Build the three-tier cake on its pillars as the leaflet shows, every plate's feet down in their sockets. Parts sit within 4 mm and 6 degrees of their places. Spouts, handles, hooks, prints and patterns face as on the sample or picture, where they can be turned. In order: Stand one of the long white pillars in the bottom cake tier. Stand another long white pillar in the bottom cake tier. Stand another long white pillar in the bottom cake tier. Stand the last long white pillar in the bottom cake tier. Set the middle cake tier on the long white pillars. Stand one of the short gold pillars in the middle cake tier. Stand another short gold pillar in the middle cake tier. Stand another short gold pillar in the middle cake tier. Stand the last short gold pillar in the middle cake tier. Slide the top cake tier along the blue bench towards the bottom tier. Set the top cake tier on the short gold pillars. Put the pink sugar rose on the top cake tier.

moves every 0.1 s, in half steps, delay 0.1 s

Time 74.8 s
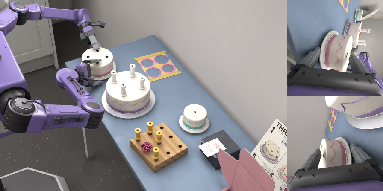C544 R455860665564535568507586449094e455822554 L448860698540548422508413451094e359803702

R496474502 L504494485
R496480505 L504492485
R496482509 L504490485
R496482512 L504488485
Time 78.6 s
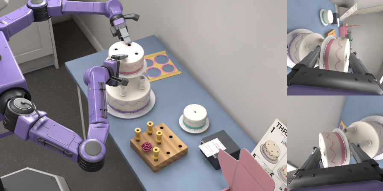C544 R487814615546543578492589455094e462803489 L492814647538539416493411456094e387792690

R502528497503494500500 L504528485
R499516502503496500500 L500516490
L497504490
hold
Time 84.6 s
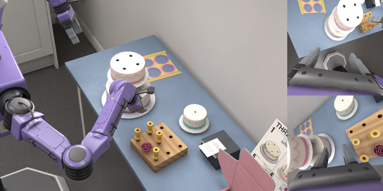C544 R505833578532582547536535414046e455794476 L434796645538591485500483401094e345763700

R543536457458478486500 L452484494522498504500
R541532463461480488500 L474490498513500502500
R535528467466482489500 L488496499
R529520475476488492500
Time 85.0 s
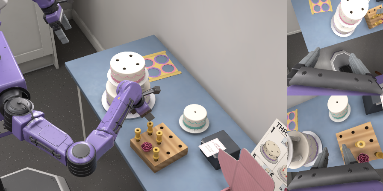C544 R512839572533589532549512414046e457793479 L425793644537593499502498400094e342759699

R519514482482492494500
hold
R504504495
hold
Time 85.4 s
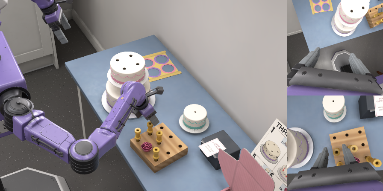C544 R516842568535591523554500416046e459793481 L424793644536593500501500400094e342759698

hold
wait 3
R500512500
R500526500
R501546498500498500500
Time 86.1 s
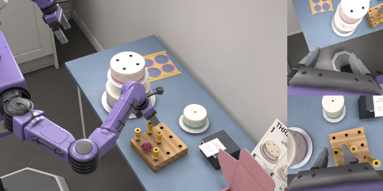C544 R516842568535591522554500416046e459793481 L424793644536593500501500400094e342759698

R501556498
R500554500
R500544500e499520502
hold
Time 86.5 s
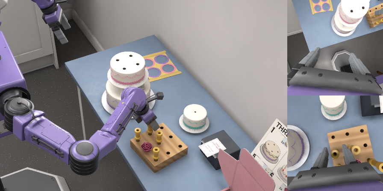C544 R516850568535591523555499417046e458795481 L424793644536593500501500400094e342759698

R500512500
hold
R500500500500500500460
R500500500500500500460
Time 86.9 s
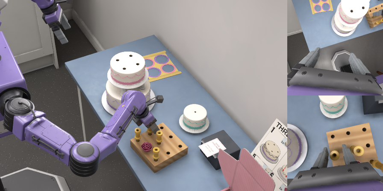C544 R516853568535591523555499417046e458797481 L424793644536593500501500400094e342759698

R500500500500500500465
hold
R500498500
R500484500
R500464500
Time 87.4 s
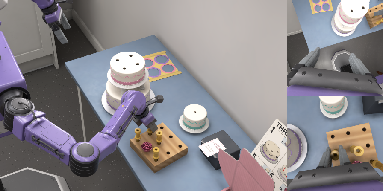C544 R516853568535591523555499417025e458797481 L424793644536593500501500400094e342759698

R499428502
R499396502
R497368508
R495356514
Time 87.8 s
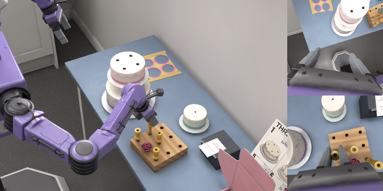C544 R516842568535591523555500417025e458794481 L424793644536593500501500400094e342759698

R491354528
R486356542
R481364561500498500500e531458556
R478374576500496500500
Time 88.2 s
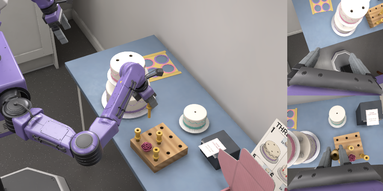C544 R515819572535591523555500417025e461787484 L424793644536593500501500400094e342759698

R472390594
R468404609500494500500
R464420621
R461434631500494500500
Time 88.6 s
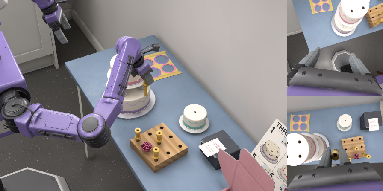C544 R510802587534591524557500418025e466779496 L424793644536593500501500400094e342759698

R459448637501494498500
R459458640501494498500
R458466641501494498500
R458470641501494498500e491478631
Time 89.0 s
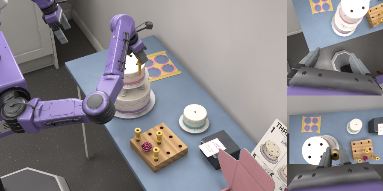C544 R504793609534591524560499420025e469772515 L424793644536593500501500400094e342759698

R455472642501494498500e480476636
R459476637501494498500e471480631
R464494621501494498500
R470514595
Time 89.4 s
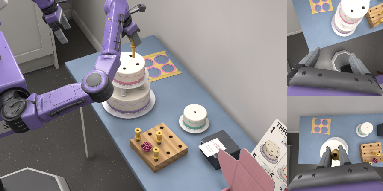C544 R498789631533591525562499422025e467768536 L424793644536593500501500400094e342759698

R481530561
R491536531502498501500
R499526512
R500514503
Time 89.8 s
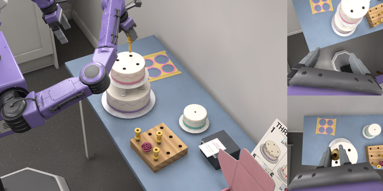C544 R494793641533591526563499423025e464768547 L424793644536593500501500400094e342759698

hold
hold
hold
hold
hold
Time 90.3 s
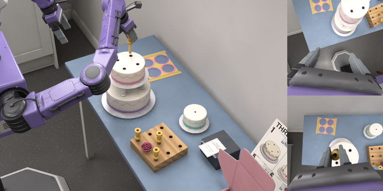C544 R494794641532591526564500423025e464769548 L424793644536593500501500400094e342759698

R500510500
R500520500
R500532500
R500538500
R500548500
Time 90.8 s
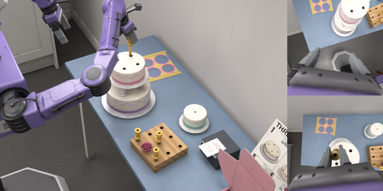C544 R495797641532591526564500423025e465771547 L424793644536593500501500400094e342759698

R498560499
R500570500
R500576500
R500570500
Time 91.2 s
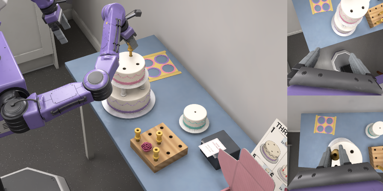C544 R495805641533591527564499423025e466775546 L424793644536593500501500400094e342759698

R500558500
R500540500
hold
hold
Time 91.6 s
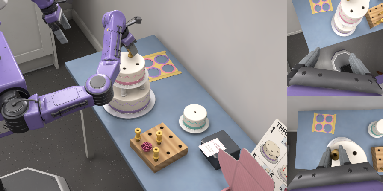C544 R495812641533591527564500423026e467779545 L424793644536593500501500400094e342759698

hold
hold
hold
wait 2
R500506500500500500520
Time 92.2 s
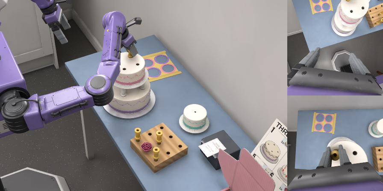C544 R494813641533591527564500423025e467780545 L424793644536593500501500400094e342759698

R500504500
R502498501
R500486500
R498474499
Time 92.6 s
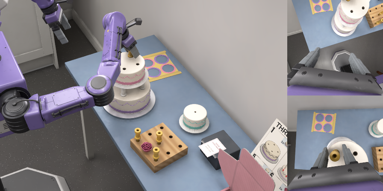C544 R495813641533591527564500423045e467780544 L424793644536593500501500400094e342759698

R498460499
R500438497
R500422493
R503428472500502500500
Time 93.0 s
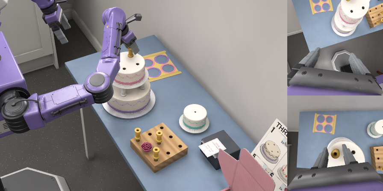C544 R495807641533591527564500423045e467777545 L424793644536593500501500400094e342759698

R505454446499504502500
R511492413e522506421
R515524388499506502500e527524395
R515546371499506502500e526538377
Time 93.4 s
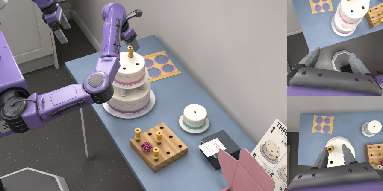C544 R495800632533591526563500422045e467772540 L424793644536593500501499400094e342759698

R514554365499508502500e518542370
R513556364
R513558364499506502500
R513558364499508502500
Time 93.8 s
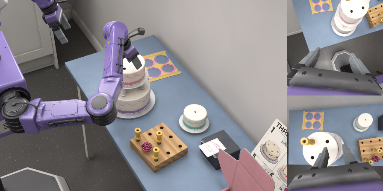C544 R498808612534591525560500420045e471779520 L424793644536593500501499400094e342759698

R514558362498508503500
R514558362498508503500
R514556362498506503500
R513556364499506502500
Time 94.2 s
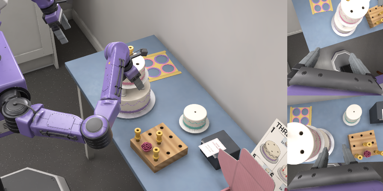C544 R500817590534591523556500417045e468784499 L424793644536593500501499400094e342759698

R513558367497506500500
R514566372497508500500
R511578383
R509586409499506502500
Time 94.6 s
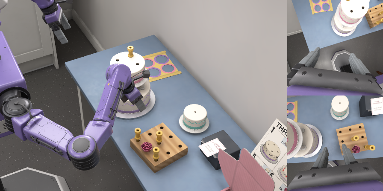C544 R502826569534592521554500416045e459788481 L424793644536593500501499400094e342759698

R504588438
R503574467499502502500
R501556486
R502532494
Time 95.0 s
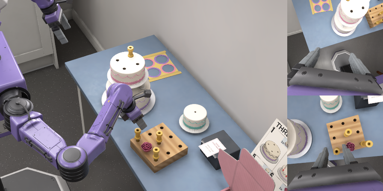C544 R503839559534592520552500415045e451790471 L424793644536593500501500400094e342759698

hold
hold
hold
hold
hold
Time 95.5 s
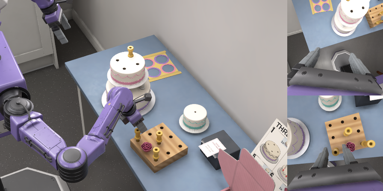C544 R503842559534592520552500415045e451791471 L424793644536593500501500400094e342759698

hold
R497512500
R496528502
R496548502
R496558502
R499554502
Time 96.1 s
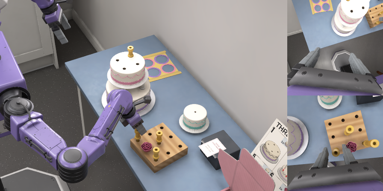C544 R503847559534592520552500415045e451792471 L424793644536593500501500400094e342759698

R498542499e500514503
R500526500e498514499
hold
hold
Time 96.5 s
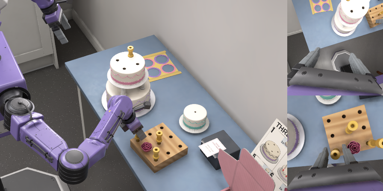C544 R503853559534592520552500415045e451794471 L424793644536593500501500400094e342759698

R500500500500500500460
R500500500500500500460
R500500500500500500472
hold
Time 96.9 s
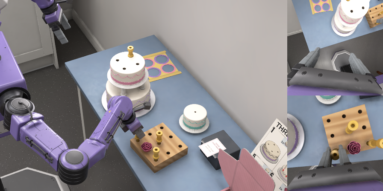C544 R503854559534592520552500415025e451794471 L424793644536593500501500400094e342759698

R500496500
R500484500
R500464500
R500428500
R499396502
R497370508
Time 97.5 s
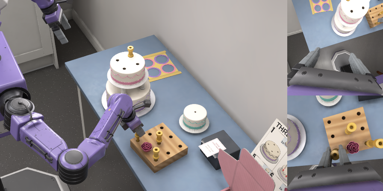C544 R503849559534592520552500415025e451793471 L424793644536593500501500400094e342759698

R494358518
R490358533500498500500
R485360549500496500500
R478372569500494500500
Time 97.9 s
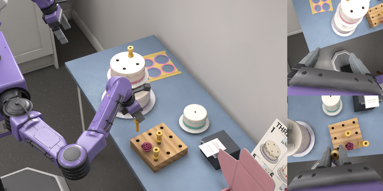C544 R502828561534592520552500415025e452789473 L424793644536593500501500400094e342759698

R472382587500494500500e555464579
R467400603500492500500e557464593
R463416618500492500500e556464608
R461432628500490500500
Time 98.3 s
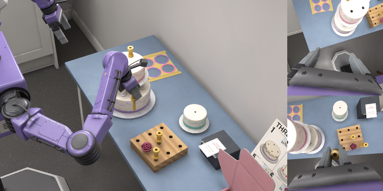C544 R499809573533592521555500416025e460783484 L424793644536593500501500400094e342759698

R459444634500490500500
R458452639500490500500
R457456640502490501500
R457458640503490500500
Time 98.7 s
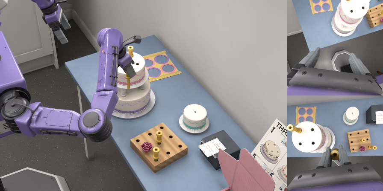C544 R492799594532592522559499419025e468776503 L424793644536593500501500400094e342759698

R457456640503490500500
R456458637501490498500
R458462631501490498500
R464484613501490498500
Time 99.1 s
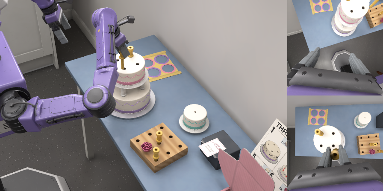C544 R486792616530592524563500423025e469770524 L424793644536593500501500400094e342759698

R473506592
R484526558e495520549
R493532532
R499526512502498501500
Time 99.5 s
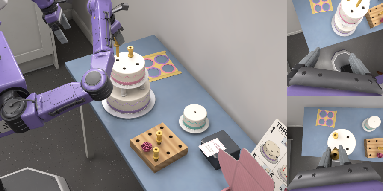C544 R480791632530592525566499425025e466767538 L424793644536593500501500400094e342759698

hold
hold
R498500499
hold
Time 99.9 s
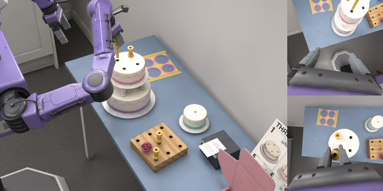C544 R480794634529592526567500426025e467770540 L424793644536593500501500400094e342759698

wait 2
R498510499
R498520499
R498532499
R500538500
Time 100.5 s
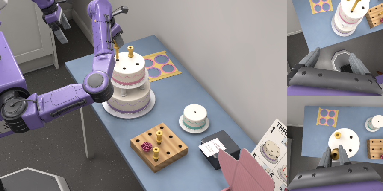C544 R480796633529592526567500426025e467771539 L424793644536593500501500400094e342759698

R500548500
R500556500
R498570499
R500576500
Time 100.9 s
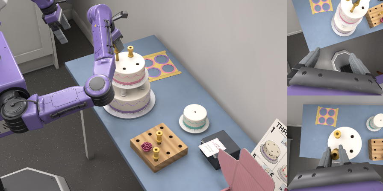C544 R480802633530592527567500426025e468774538 L424793644536593500501500400094e342759698

R500570500
R500558500
R500540500
hold
